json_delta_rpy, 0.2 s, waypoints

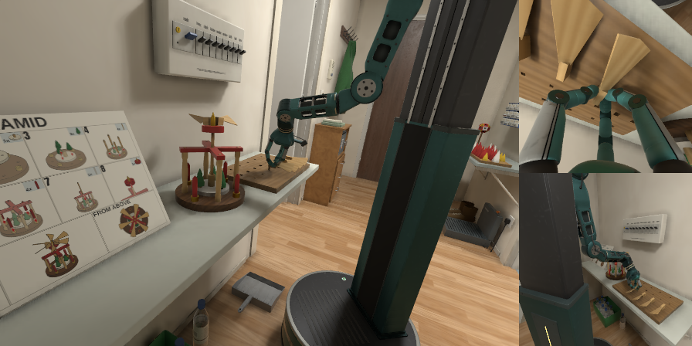R 335 -258 819, 20 -16 -97, 62 78 0, 6, tips 0 -21 152, 5 3 152, -7 4 152. Base. Camera 605 722 1112, -20 -92 -32, -98 18 9

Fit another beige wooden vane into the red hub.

{"arm": {"position": {"x": 1.4, "y": 4.0, "z": 29.9}, "rotation": {"roll": 0.7, "pitch": 0.1, "yaw": 1.0}, "grip": 0.00, "thumb": {"thumb_x": 0.0, "thumb_y": 11.3, "thumb_z": -4.9}, "index": {"index_x": -13.9, "index_y": -7.4, "index_z": -9.5}, "middle": {"middle_x": 12.3, "middle_y": -7.6, "middle_z": -8.1}}}
